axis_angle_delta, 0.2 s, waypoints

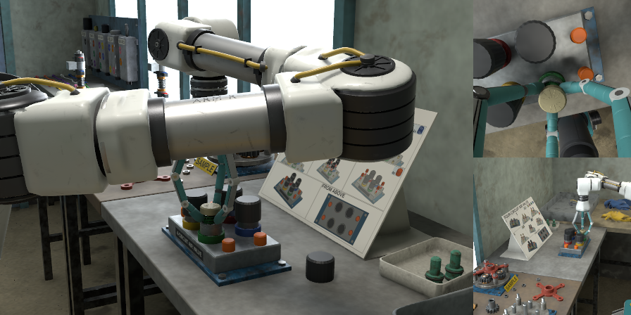R 420 -21 84, 0 0 -100, -75 -67 0, 23, tips 0 -18 199, 15 9 199, -15 9 199. Camera -18 -870 433, 48 84 -25, 87 -50 0

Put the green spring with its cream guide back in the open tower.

position: 0.0 0.0 0.0; gripper: 2.1; thumb: 0.0 -0.1 0.1; index: 0.0 0.1 0.0; middle: -0.1 0.0 0.0
